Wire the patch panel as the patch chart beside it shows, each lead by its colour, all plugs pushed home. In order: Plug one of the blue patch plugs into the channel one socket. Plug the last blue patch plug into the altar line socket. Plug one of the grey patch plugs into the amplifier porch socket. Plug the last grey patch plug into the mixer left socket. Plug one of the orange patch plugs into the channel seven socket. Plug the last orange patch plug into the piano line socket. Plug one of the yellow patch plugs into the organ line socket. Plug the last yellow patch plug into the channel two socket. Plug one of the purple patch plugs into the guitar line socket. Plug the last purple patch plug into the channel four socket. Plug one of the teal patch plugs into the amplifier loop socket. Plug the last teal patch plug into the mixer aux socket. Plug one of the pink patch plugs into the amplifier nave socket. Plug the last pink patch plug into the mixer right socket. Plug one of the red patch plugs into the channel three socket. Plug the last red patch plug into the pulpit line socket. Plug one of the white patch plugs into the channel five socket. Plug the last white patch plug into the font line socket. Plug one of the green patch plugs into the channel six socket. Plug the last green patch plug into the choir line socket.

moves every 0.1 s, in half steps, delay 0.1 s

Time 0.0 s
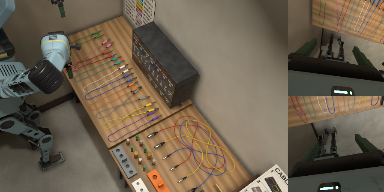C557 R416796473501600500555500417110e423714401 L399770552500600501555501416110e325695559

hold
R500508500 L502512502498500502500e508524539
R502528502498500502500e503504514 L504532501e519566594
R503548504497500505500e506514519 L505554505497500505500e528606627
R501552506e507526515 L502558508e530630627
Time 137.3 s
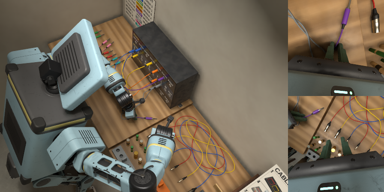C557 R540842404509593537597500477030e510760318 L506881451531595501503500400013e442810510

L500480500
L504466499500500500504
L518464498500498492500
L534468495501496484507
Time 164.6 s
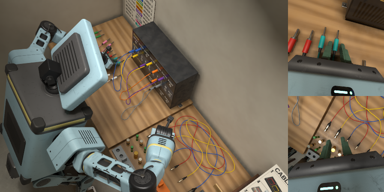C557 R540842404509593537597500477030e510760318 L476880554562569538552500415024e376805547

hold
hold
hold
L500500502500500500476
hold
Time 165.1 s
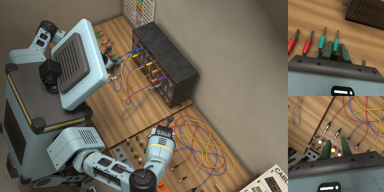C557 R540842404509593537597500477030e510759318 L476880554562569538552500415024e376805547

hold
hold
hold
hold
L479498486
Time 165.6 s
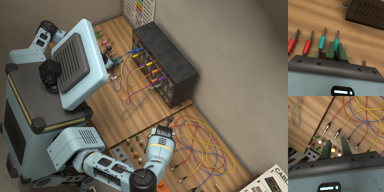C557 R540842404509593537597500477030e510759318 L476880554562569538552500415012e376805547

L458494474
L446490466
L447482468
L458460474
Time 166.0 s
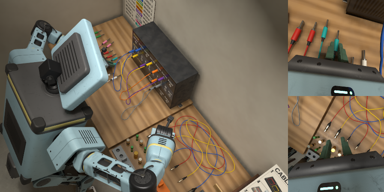C557 R540842404509593537597500477030e510760318 L466878548562569538552500415012e367804547

L471434479498500500500
L478418472495500507500e472454504
L477418458489500516500e484456503
L468430431482500530500e501464504
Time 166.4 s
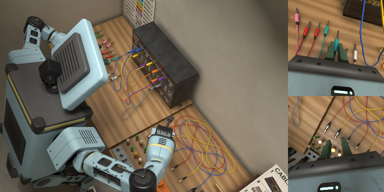C557 R540842404509593537597500477030e510760318 L460864542560571537552500415012e360798547

L458448402474500542500e524472507
L464464383472500544500e557480511
L479474376475500540500
L503486375482500530500
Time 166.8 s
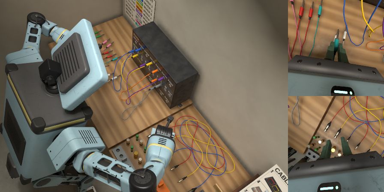C557 R540842404509593536597500477030e510760318 L453854522537590523552500415012e365792548

L526498374486500523500
L543510377491500516500e651514480
L552514385495500507500e644516467
L553514399498500502500e625518461
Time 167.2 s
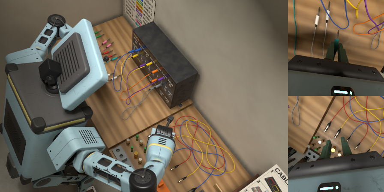C557 R540842404509593536597500477030e510759318 L460855493523596514553500415012e400794545

L550516412e607520454
L560518414500500498500e603522445
L572522410503500493500e606526430
L587526413508500488500e602526420
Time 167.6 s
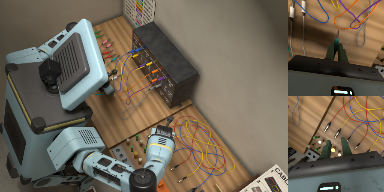C557 R540842404509593536597500477030e510759318 L471858476523596515553500415012e418797537

L597526425510500480500e588522419
L605528456516500470500e565518430
L612528490523500461500e547516441
L615524522528500456500e530514457
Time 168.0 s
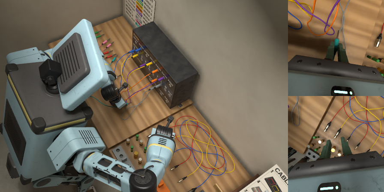C557 R540842404509593537597500477030e510759318 L496865463542587526553500415012e439803517

L610524539528502456500e518516470
L597518544522502465500e510514480
L580516543512502477500e505510487
L570512545506500489500e505504493
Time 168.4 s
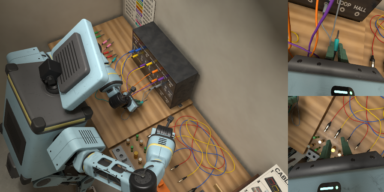C557 R540842404509593537597500477030e510759318 L516869471561569538553500415012e443806511

L566512544e505502493
L559512541e504502491
L550508537e504502491
L529506523e503502495
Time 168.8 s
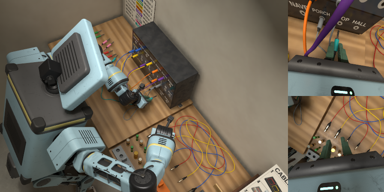C557 R540841404509593537597500477030e510759318 L529871479562568539553500415012e444807509

L510502508
hold
hold
hold
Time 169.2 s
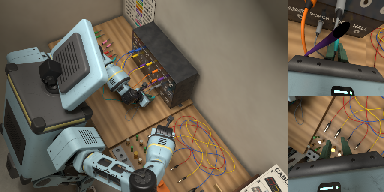C557 R540842404509593537597500477030e510759318 L530872480562568539553500415012e444807509

L505500503500502500500
L507502505
L512500508500502500500
L516500509
L521500512
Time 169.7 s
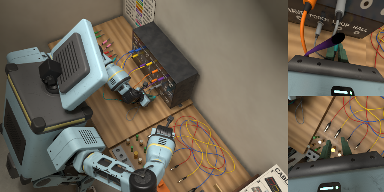C557 R540842404509593537597500477030e510759318 L532872481563568538552500415012e444807509

L521500514
L524500516
L524500518
L526500519
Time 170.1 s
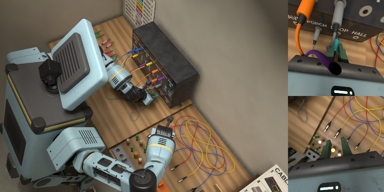C557 R540842404509593537597500477030e510759318 L537872483563568538552499414012e445807507

L526500519
L529500521502500498500e508494490
L524500518
L515500513
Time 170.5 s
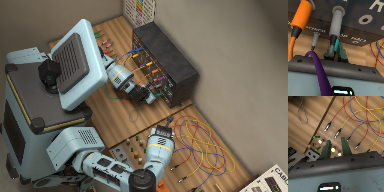C557 R540841404509593537597500477030e510760318 L540872485563568538552500415012e446807506

hold
L508500511
L503500505
L501500504
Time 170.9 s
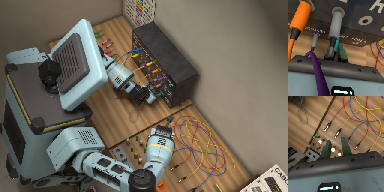C557 R540841404509593537597500477030e510760318 L540872485563568537552500414012e446806506

hold
hold
L500500500500500500500
hold
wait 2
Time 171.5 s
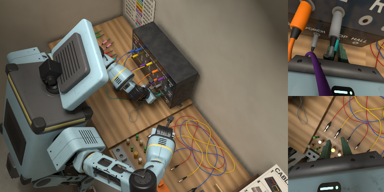C557 R540842404509593537597500477030e510760318 L540872485563568538552500414012e446807506

L500500500500500500517
hold
hold
hold
